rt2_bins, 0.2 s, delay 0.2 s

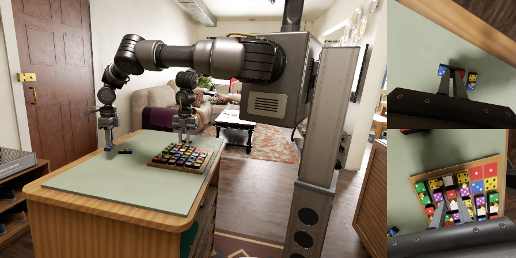R 463 29 79, 0 0 -100, -94 -34 0, 26. L 664 300 88, 0 0 -100, 56 -83 1, 9. Base. Camera -167 872 413, 55 -80 -25, -82 -58 5

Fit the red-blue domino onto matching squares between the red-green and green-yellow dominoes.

0 149 95 128 128 128 125 194 95 100 129 127 128 49 254 128 128 128
